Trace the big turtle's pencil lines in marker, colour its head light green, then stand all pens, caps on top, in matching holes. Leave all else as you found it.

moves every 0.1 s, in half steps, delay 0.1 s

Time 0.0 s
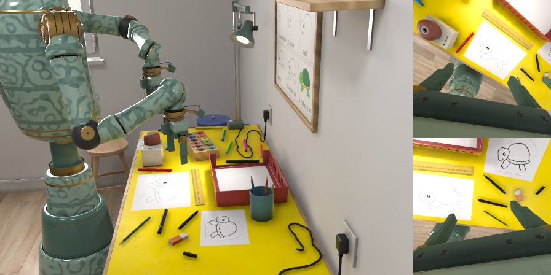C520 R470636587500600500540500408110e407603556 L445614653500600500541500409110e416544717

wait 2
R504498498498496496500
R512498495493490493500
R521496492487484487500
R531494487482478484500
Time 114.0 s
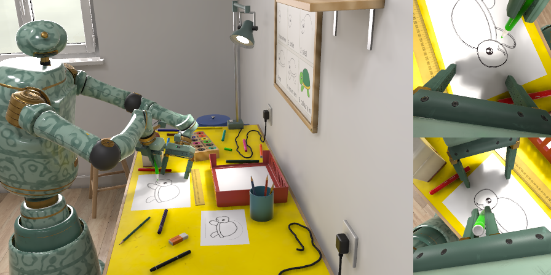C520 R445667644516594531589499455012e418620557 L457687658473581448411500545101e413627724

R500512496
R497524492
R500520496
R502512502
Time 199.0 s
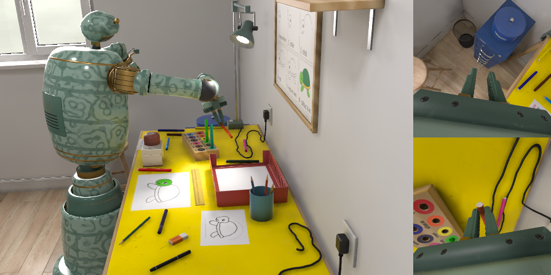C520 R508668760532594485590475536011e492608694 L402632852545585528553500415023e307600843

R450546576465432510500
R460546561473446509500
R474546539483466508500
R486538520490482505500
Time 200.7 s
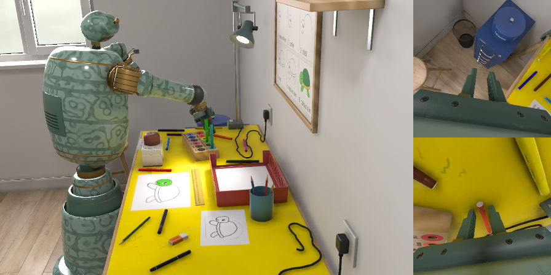C520 R497685777534591475560499580027e479619720 L402632853545585528553500415023e307600843

R492446505512522501500
R500454498526548503500
R511468491533568505500e526474465
R517484488533574507500
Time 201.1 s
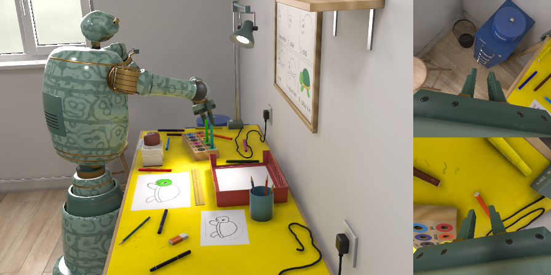C520 R497675778527594481579490561027e482614717 L402632853545585528553500415023e307600843

R517492488531576509500
R517496486530578513500
R518496484526578515500
R518494484522578516500
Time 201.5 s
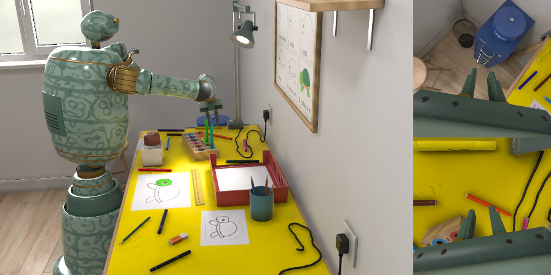C520 R501673775511599492599489504027e487612708 L402632853545585528553500415023e307600843

R519494486518580518500
R517494486516580520500
R517494486512578523500
R517494486509578525500
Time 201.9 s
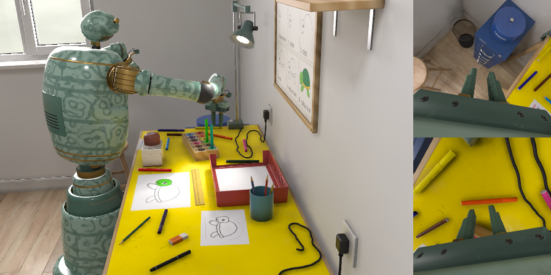C520 R505672772495600505584507445027e490612700 L402632853545585528553500415023e307600843

R519492486507578527500
R519492486503578530500
R517492486499576532500
R517492486498574534500
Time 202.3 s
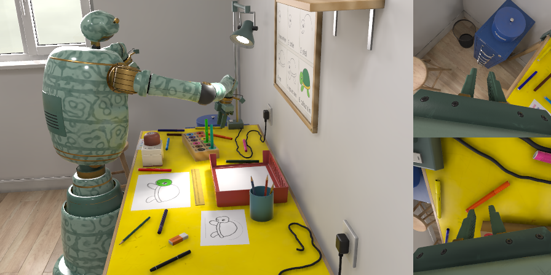C520 R509671769479596517534523409027e491611694 L402632853545585528553500415023e307600843

R519490486494572537500
R518490484490574539500
R517492486488570539500
R515496488486564540500
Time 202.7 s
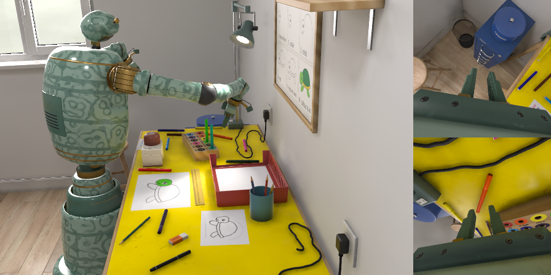C520 R513669766464589528474519405027e492611691 L402632853545585528553500415023e307600843

R508504495488552536500
R492520505492534523500
R487526507495518513500
hold
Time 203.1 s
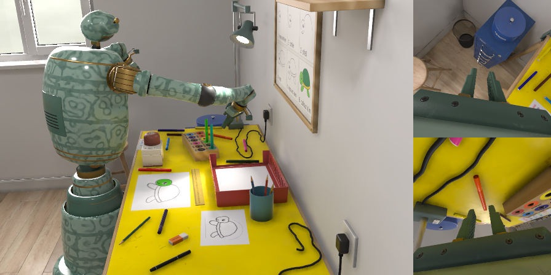C520 R513672766455582535441502419027e491613692 L402632853545585528553500415023e307600843

R498502500
hold
hold
R487520509
R474540519
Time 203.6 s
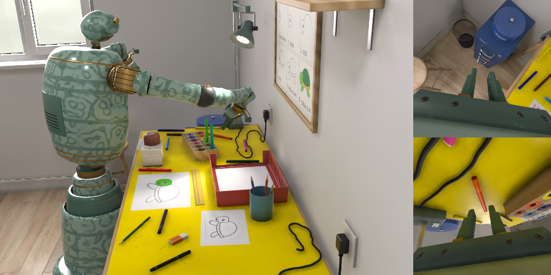C520 R513673766455582535440501420027e491614693 L402632853545585528553500415023e307600843

R470548521
R474542519
R479532512
R489518507
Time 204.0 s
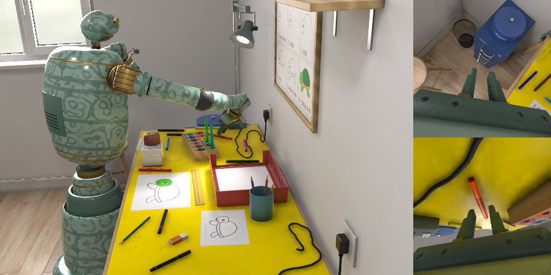C520 R507682770454582535440501420027e488619696 L402632853545585528553500415023e307600843

R494510505
hold
hold
hold
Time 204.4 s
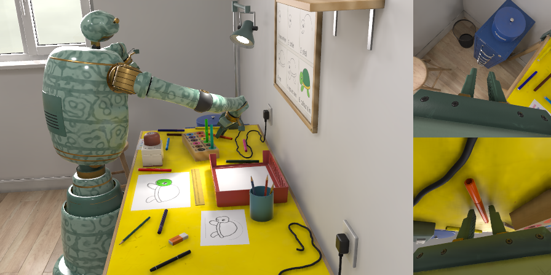C520 R506685771455582535440501420027e487620697 L402632853545585528553500415023e307600843

hold
hold
R500496500
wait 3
R500500498500500500473
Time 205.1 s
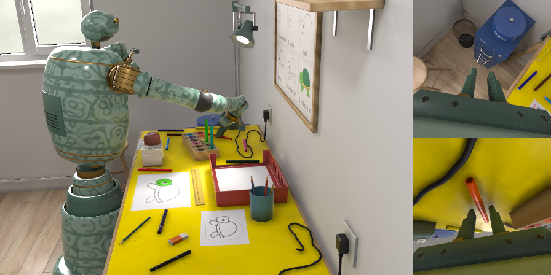C520 R506685772455582535440501420027e488620697 L402632853545585528553500415023e307600843

hold
hold
hold
R502486498e506486495
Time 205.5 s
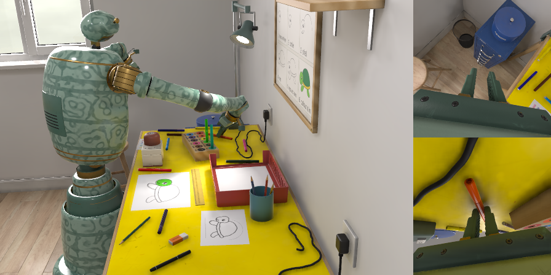C520 R506685771455582535440501420011e488620697 L402632853545585528553500415023e307600843

R509464493502498498500
R498446496509492489500
R467438512520482476500
R437442527528474463500
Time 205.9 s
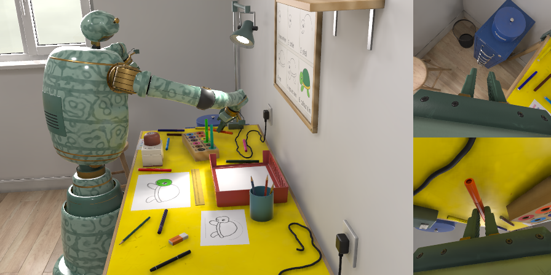C520 R505677771459583537444509418011e490616692 L402632853545585528553500415023e307600843

R416452539533468454500
R404462546533464448500
R403468549528466447500
R403468549526466445500
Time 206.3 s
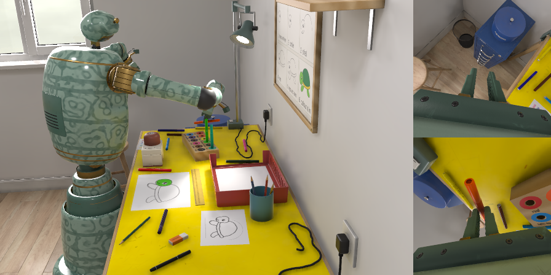C520 R487667780480585549475544414011e492613681 L402632853545585528553500415023e307600843

R402466547522464443500
R405466548518466442500
R405466548516468440500
R406466546512468438500
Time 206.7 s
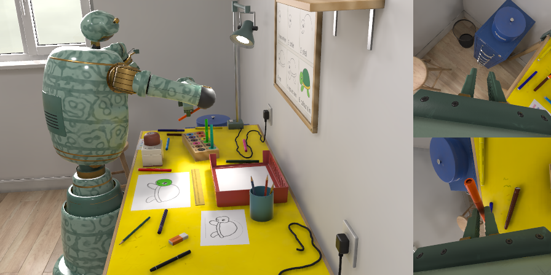C520 R466660791502581559520558421011e491614688 L402632853545585528553500415023e307600843

R406464546507470435500
R406464546505472435500
R406466544501474436500e446484631
R408466544497476436500e432476632
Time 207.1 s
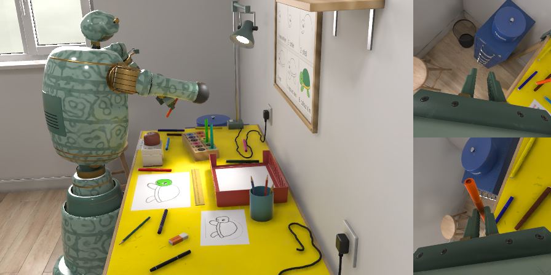C520 R445653801525571566562541433011e485615711 L402632853545585528553500415023e307600843

R416468539494480440500e422476617
R427470532492484449500
R446478524494488462500
R465486516495492476500
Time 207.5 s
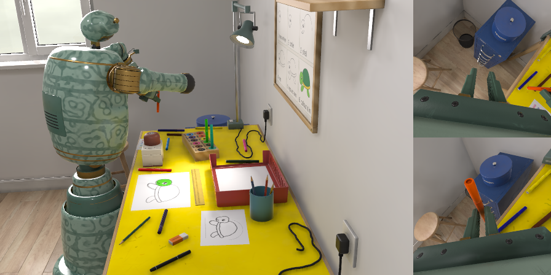C520 R427646809543559568581507442011e469610736 L402632853545585528553500415023e307600843

hold
R498498500500500498500
hold
hold
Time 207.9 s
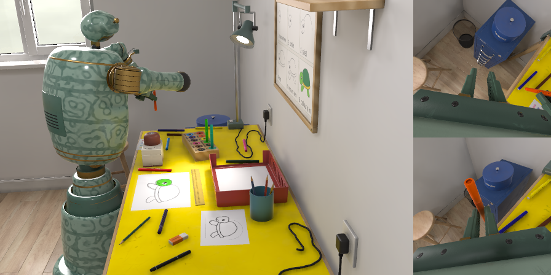C520 R425645811546557568582500443011e464609741 L402632853545585528553500415023e307600843

hold
hold
R500500498
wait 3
B500500494
B500500484
R500500498 B500501472
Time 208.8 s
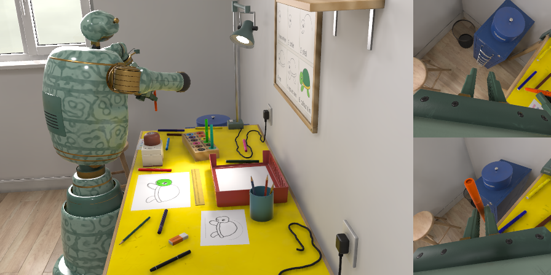C520 R426645810547557567582500442011e464609741 L404632852546585527552500414023e308600843

B500501460
B501501449
B501501440
B500501433
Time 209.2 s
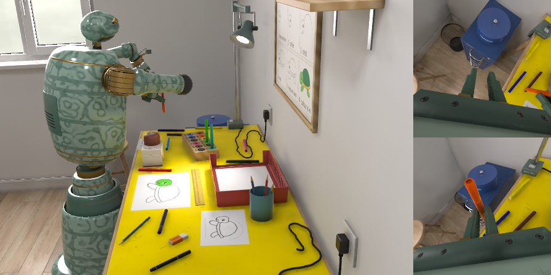C520 R438646800556557560573500432011e467609729 L422632845549585521540500408023e324600848

B500501428
B501501425
B501502425
B501502426
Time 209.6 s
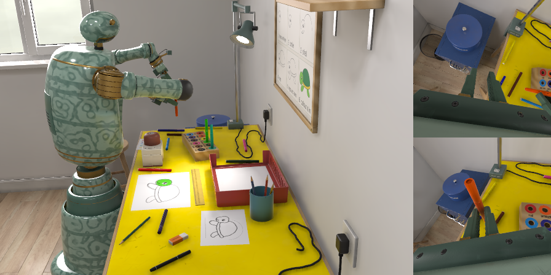C520 R456646781568557547557500418011e468609705 L451632828552585510519500402023e354600853

B500501428
B500501433
B501501441
B501501451
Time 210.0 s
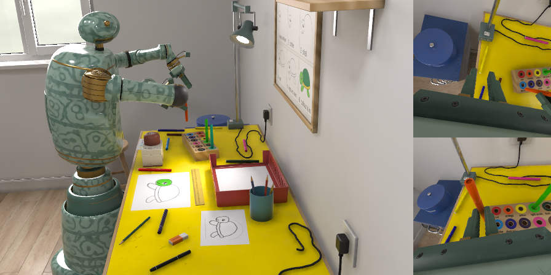C520 R469646759576557531538500407011e464609682 L473632806553585498497500400023e385600851

B500501461
B500500473
B500500485
hold
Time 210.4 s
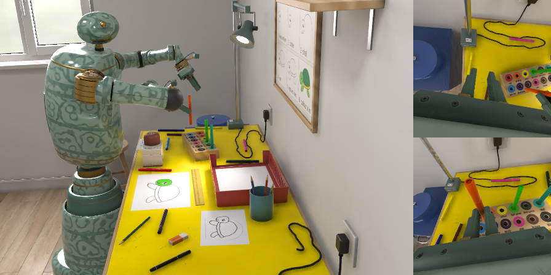C520 R473645747579557523528500404011e460609670 L483632794553585493487500401023e403600847

hold
hold
hold
hold
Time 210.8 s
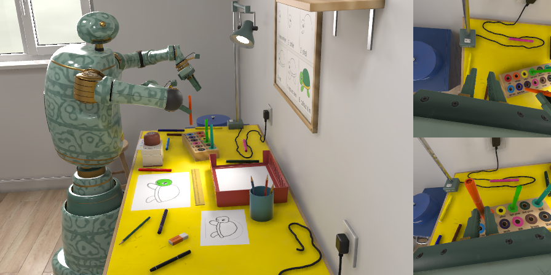C520 R473646747579557522527500404011e459609669 L483632794553585493486500401023e404600847

hold
R508518497
R520538496
R536550498
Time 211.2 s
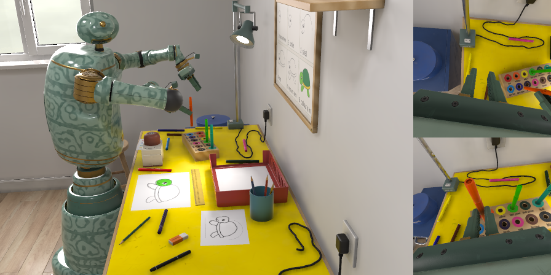C520 R475649747579557522527500404011e459610668 L483632794553585493486500401023e404600847

R547550503
R543536507e502498498
R533518509
R519504504
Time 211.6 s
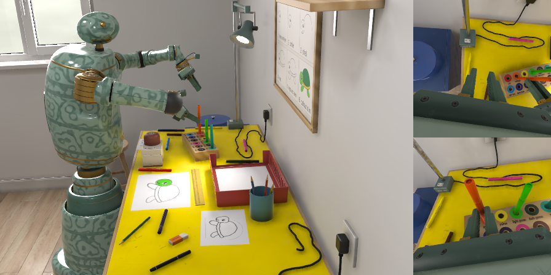C520 R484658748579557522527500404011e459612667 L483632794552585493486500401023e404600847

R506500501
hold
R498498500
R498500500
R498506498
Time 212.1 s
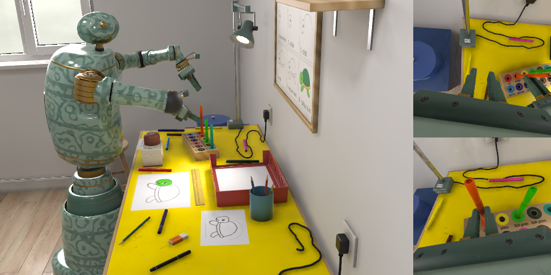C520 R486658748579557523527500404011e459612667 L483632794553585493486500401023e404600847

R498514498
R498516498
R498514500
R498508500
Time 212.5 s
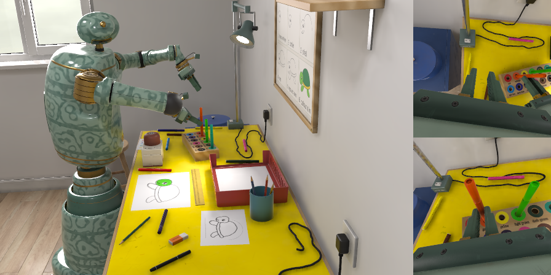C520 R486661748579557522527500404011e459613667 L483632794553585493486500401023e404600847

hold
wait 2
R498500500
R498512500
R498526500
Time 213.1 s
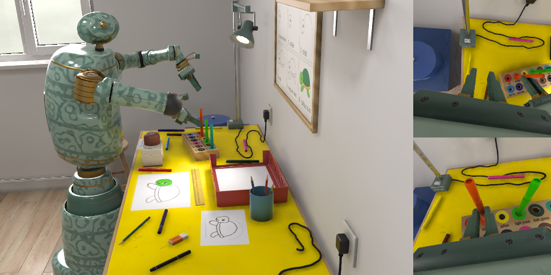C520 R486662748579557522527500404011e458614667 L483632794553585493486500401023e404600847

R498530498e496508504
R498528498
R500516500
hold
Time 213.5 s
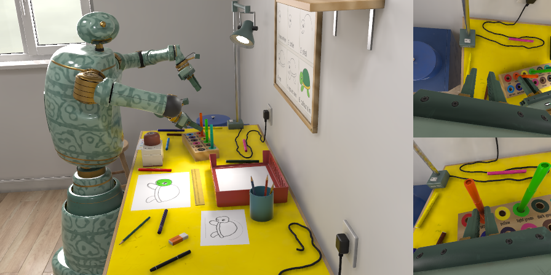C520 R486668748579557522527500404011e457616668 L483632794553585493486500401023e404600847

hold
R498500500500500500512 L500500500500500500504
hold
hold
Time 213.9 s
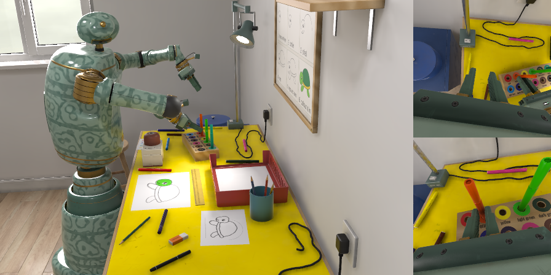C520 R485669748579557522527500404023e457617668 L483632794553585493486500401027e404600847

hold
R498496498 L500502500500500502500
R481484494 L511520507501500510500
R466464486 L524542514502498520500
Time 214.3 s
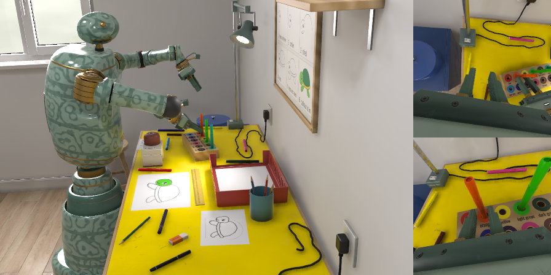C520 R485668748579557522527500404023e457617668 L484633794551586493486500401027e404600847

R469438473498502504500e510480477 L539566522504496534500
R480416462499504510500e516460466 L549584529505494544500
R502412447500506518500e521450450 L554592532505494546500
R523416437499510524500e519444436 L552592533507496546500
